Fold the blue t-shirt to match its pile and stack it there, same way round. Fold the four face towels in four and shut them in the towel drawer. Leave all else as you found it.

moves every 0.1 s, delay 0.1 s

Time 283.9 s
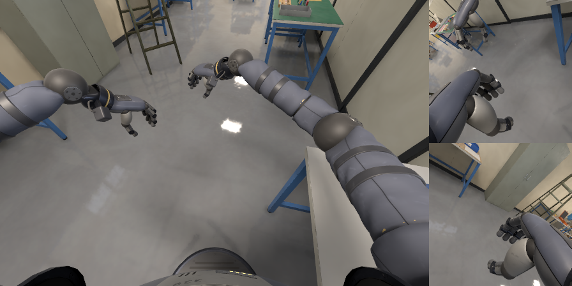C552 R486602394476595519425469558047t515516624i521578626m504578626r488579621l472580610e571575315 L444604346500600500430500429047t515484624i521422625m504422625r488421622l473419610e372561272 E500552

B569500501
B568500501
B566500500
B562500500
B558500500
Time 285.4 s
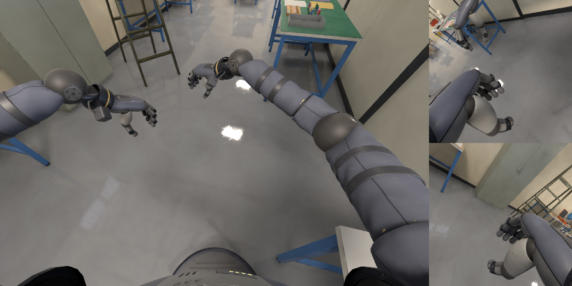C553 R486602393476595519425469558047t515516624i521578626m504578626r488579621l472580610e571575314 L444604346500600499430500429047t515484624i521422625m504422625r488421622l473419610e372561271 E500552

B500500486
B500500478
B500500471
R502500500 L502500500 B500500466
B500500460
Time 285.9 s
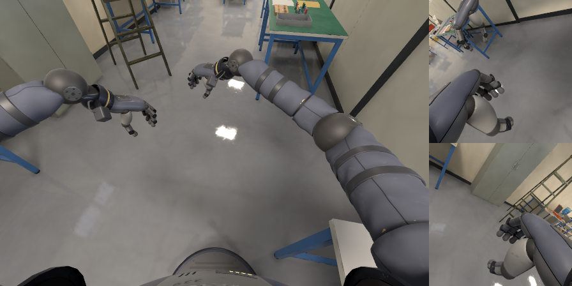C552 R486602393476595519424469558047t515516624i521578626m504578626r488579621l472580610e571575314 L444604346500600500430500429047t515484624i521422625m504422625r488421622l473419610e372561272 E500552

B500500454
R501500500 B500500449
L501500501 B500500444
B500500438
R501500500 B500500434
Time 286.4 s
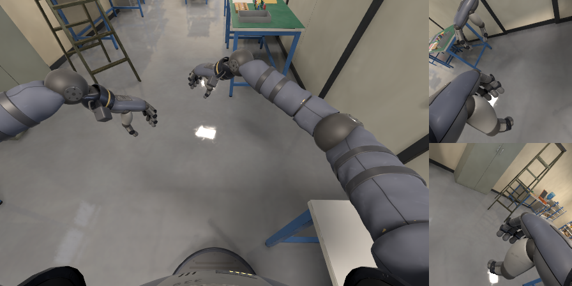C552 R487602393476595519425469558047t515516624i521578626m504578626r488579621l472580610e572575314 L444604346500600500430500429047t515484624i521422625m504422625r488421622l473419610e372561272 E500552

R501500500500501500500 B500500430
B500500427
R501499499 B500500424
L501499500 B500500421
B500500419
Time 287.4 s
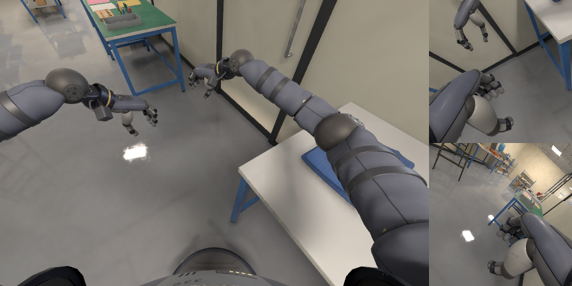C552 R487602393476595519425469558047t515516624i521578626m504578626r488579621l472580610e572575314 L444604347500600500430500429047t515484624i521422625m504422625r488421622l473419610e372561273 E500552

B500500418
B500500420
L500500499 B500500422
B500500425
B500500428
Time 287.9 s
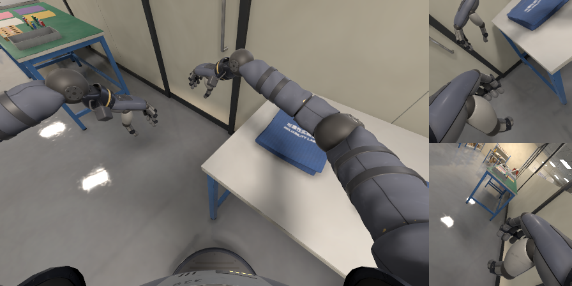C552 R487602393476595519425469558047t515516624i521578626m504578626r488579621l472580610e572575314 L444604347500600500430500429047t515484624i521422625m504422625r488421622l473419610e372561273 E500552

B500500432
B500500437
R499500500 B500500441
B500500446
B500500452
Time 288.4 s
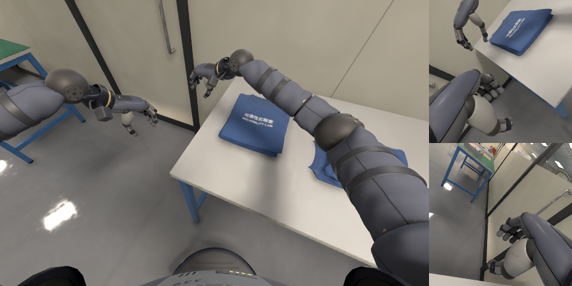C552 R487602393476595519425469558047t515516624i521578626m504578626r488579621l472580610e572575314 L444604346500600500430500429047t515484624i521422625m504422625r488421622l473419610e372561273 E500552

B500500458
R499499499 L499500499 B500500463
B500500469
B500500476
R499500500 L499500500 B500500483
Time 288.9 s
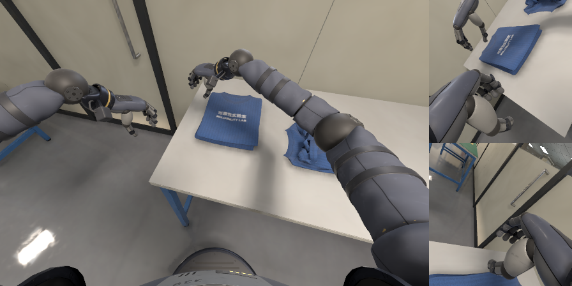C552 R487602393476595520425469558047t515516624i521578626m504578626r488579621l472580610e571575314 L444604346500600500430500429047t515484624i521422625m504422625r488421622l473419610e372561272 E500552

R498500500500499500500 L498500500 B500500489
B501500496
B509500500
B523500501
B538500500
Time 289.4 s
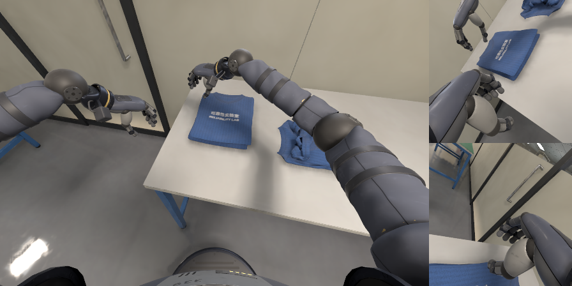C552 R486601394475595520425469558047t515516624i521578626m504578626r488579621l472580610e571575316 L444604347500600500430500429047t515484624i521422625m504422625r488421622l473419610e372561273 E500552

B548500500
B551500500
B546500500
B536500500
B521500500
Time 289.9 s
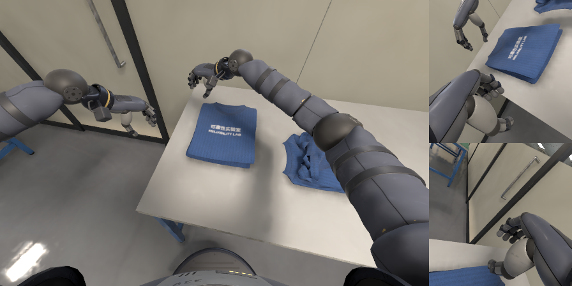C553 R486603393476595519425469558047t515516624i521578626m504578626r488579621l472580610e571575313 L444605346500600499430499429047t515484624i521422625m504422625r488421622l473419610e372561271 E500552

B507500498
B500500491
B499500481
B500500470
R503502503 L502501502 B500500461
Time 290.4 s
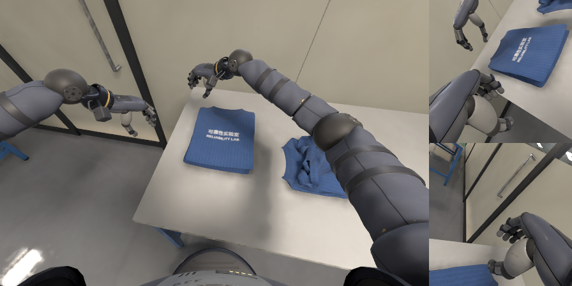C552 R486601394476595520424469558047t515516624i521578626m504578626r488579621l472580610e571575315 L444604347500600500430500429047t515484624i521422625m504422625r488421622l473419610e372561273 E500552

B500500452
L502499500 B500500443
R501498498 B500500436
B500500431
R501500500500501500500 L501500500 B500500427
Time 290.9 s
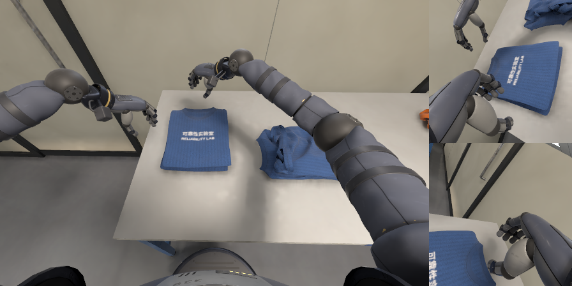C552 R487602394476595519424469558047t515516624i521578626m504578626r488579621l472580610e572575315 L444604347500600500430500429047t515484624i521422625m504422625r488421622l473419610e372561273 E500552

R501500500 B500500424
B500500422
B500500421
B500500422
B500500425
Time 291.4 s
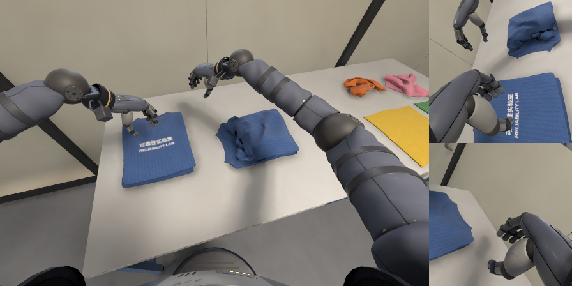C552 R487602393476595520425469558047t515516624i521578626m504578626r488579621l472580610e572575314 L444604346500600500430500429047t515484624i521422625m504422625r488421622l473419610e372561273 E500552

L500500500 B500500429
B500500434
B500500440
B500500448
R499500499 B500500457
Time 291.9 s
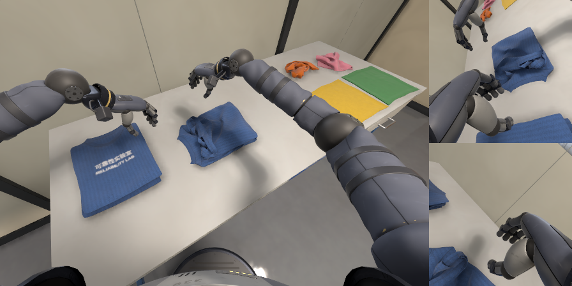C552 R487602393476595519425469558047t515516624i521578626m504578626r488579621l472580610e572575314 L444604347500600500430500429047t515484624i521422625m504422625r488421622l473419610e372561273 E500552

L499500499 B500500466
R498500500 L498500499 B500500476
B500500486
R498499500500499500500 L498499499
hold
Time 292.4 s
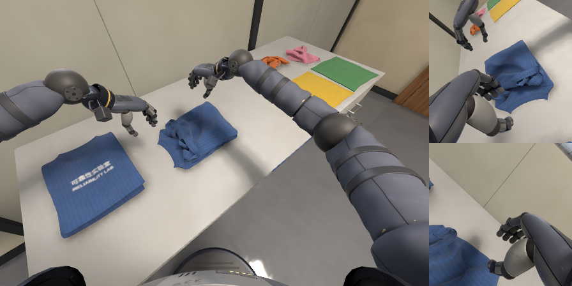C552 R487602394476595519425469558047t515516624i521578626m504578626r488579621l472580610e571575314 L444604346500600500430500429047t515484624i521422625m504422625r488421622l473419610e372561272 E500552

hold
hold
L501500500
hold
R500500499
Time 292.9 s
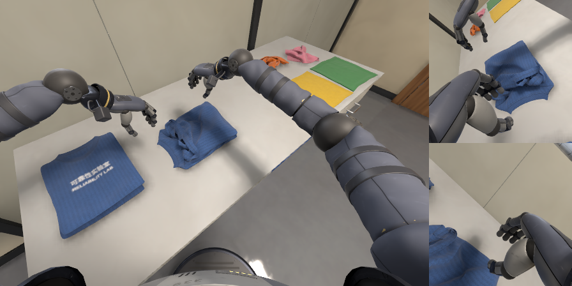C552 R486602394475595519425469558047t515516624i521578626m504578626r488579621l472580610e571575314 L444604346500600500430500429047t515484624i521422625m504422625r488421622l473419610e372561272 E500552

hold
L500500500
hold
E505500
E526500
E556500
E581500
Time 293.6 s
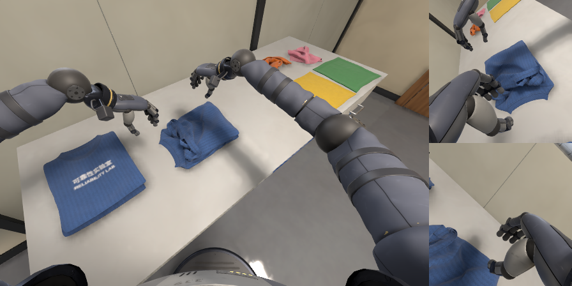C552 R491602394476595520426469560047t515516624i521578626m504578626r488579621l472580610e574575312 L447604348500600500428500431047t515484624i521422625m504422625r488421622l473419610e373561276 E502552

E587500
E570500
hold
hold
hold
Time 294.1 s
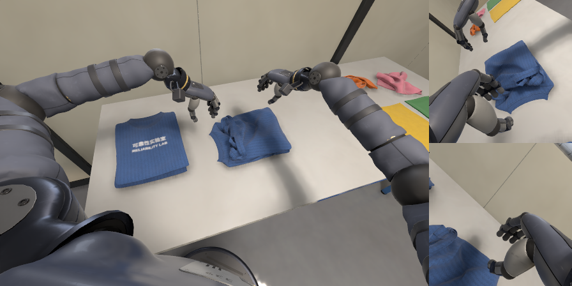C552 R553602386485595527454469583047t515516624i521578626m504578626r488579621l472580610e599575280 L495604360500600500407500463047t515484624i521422625m504422625r488421622l473419610e399561321 E524552

hold
hold
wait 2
R500500497500502500500i500501500l500501500 L500500501
R499500494500505500500t500499501m500501500r500501500 L500500503500501500500t500501500i500499500m500499500r500499500l500499499
R499501491499508500500t500499501 L501500505500502500500
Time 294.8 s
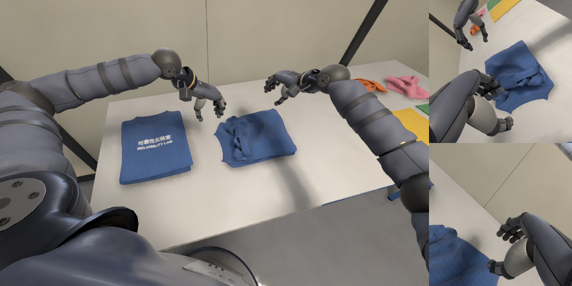C552 R556602384486595528457469585047t515516624i521578626m504578626r488579621l472580610e600575277 L498604360500600500406500465047t515484624i521422625m504422625r488421622l473419610e401561323 E525552

R498502488498511499500t500498500i500501500m500502500r500502500l500502500 L502500507500502500500t500502500i500498500m500498500r500498500l500498500
R497503485498513499500i500501500r500501500 L503501510500502499500
R496504483497515499500i500502500m500502500r500502500 L504502511500503499500t500502500i500498500r500498500l500499500
R495505483497517500500t500499500r500501500 L504503512501504499500m500499500
R494506484498517500500t500498500i500502500r500502500l500501500 L505504512501504500500t500502500m500499500l500499500
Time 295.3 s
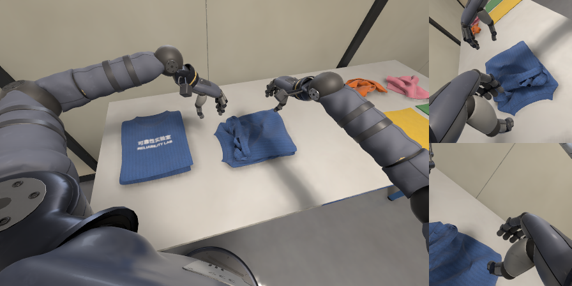C552 R555603377494596527476472593051t515514624i521580626m504580626r488581621l472583610e604577273 L499605365501600500405501469051t515486624i521420625m504420625r488419622l473417609e404562325 E525552

R494507484497517500500 L505505512500503500500m500499500r500499500
R493507484497516500500i500502500m500502500l500502500 L506505513500503499500t500502500i500498500m500498500r500498500l500498500
R492508485497516500500t500499500r500501500 L507505513500503499500
R492508485497517500500t500498500r500502500l501502500e491504505 L507506513501503499500m500498500l500498500
R492509486497517500500i500501500r500501500 L507506513501504499500l500499500
